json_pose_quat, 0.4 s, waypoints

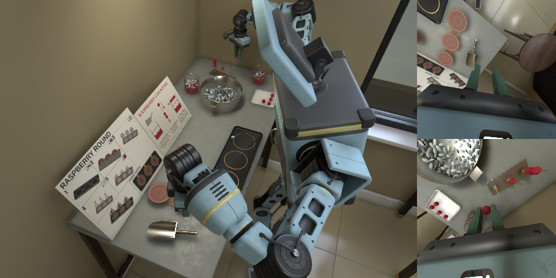R 207 -691 1033, 0 2 -100, 61 -79 -1, 19. L 415 332 1183, 0 0 -100, -1 100 0, 27. Base. Camera 353 790 1970, 0 -68 -74, -100 -2 1
{"right": {"position": [0.207, -0.691, 1.033], "rotation": [0.010, -0.946, -0.324, -0.006], "gripper": 0.019}, "left": {"position": [0.415, 0.332, 1.183], "rotation": [0.001, -0.004, 1.000, -0.002], "gripper": 0.027}, "base": [0.000, 0.000, 0.000]}

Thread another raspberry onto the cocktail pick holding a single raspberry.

{"right": {"position": [0.273, -0.736, 1.038], "rotation": [0.007, -0.928, -0.373, -0.005], "gripper": 0.017}}
